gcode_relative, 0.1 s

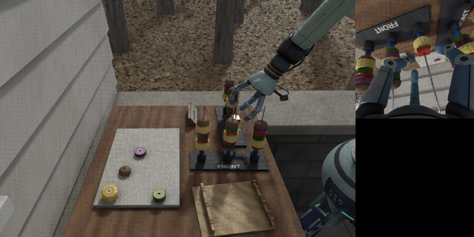R 201 -359 134, 49 -20 -85, 84 38 39, 50, tips 0 -8 147, 47 27 147, -33 19 147. Base. Camera 724 314 656, -31 -76 -57, -92 38 -1

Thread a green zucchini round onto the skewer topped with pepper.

G91 G1 X13.6 Y-3.0 Z17.6 A0.2 B-0.1 C0.6 S50.4
